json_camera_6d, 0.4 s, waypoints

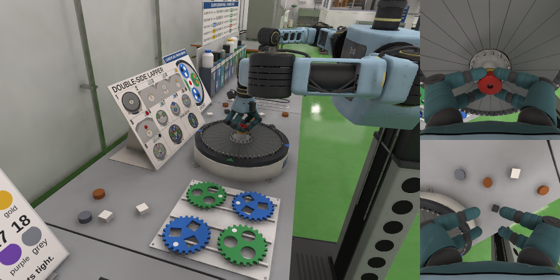R 224 -210 1158, -3 89 46, 83 -24 50, 26, tips 19 -21 109, 19 21 109, -19 21 109, -19 -21 109. L 112 -28 948, -3 89 46, 84 -23 50, 8, tips 19 12 108, 19 -12 108, -19 -13 108, -19 13 108. Base. Camera 503, 3 -88 -47
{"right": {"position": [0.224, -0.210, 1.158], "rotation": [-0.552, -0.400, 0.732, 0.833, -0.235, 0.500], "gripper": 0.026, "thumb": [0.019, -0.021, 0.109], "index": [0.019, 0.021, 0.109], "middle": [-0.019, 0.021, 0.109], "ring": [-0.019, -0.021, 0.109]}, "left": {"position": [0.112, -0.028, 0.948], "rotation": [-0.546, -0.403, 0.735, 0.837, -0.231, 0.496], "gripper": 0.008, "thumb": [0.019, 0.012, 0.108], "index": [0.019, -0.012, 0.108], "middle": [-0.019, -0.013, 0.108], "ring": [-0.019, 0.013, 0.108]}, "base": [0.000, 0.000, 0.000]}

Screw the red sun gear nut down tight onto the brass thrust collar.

{"right": {"position": [0.224, -0.210, 1.157], "rotation": [-0.552, -0.400, 0.731, 0.833, -0.235, 0.501], "gripper": 0.026, "thumb": [0.019, -0.021, 0.109], "index": [0.019, 0.021, 0.109], "middle": [-0.019, 0.020, 0.109], "ring": [-0.019, -0.021, 0.109]}, "left": {"position": [0.113, -0.029, 0.947], "rotation": [-0.336, -0.444, 0.831, 0.942, -0.138, 0.307], "gripper": 0.000, "thumb": [0.019, 0.009, 0.105], "index": [0.019, -0.006, 0.104], "middle": [-0.019, -0.007, 0.104], "ring": [-0.019, 0.007, 0.104]}, "base": [0.000, 0.000, 0.000]}
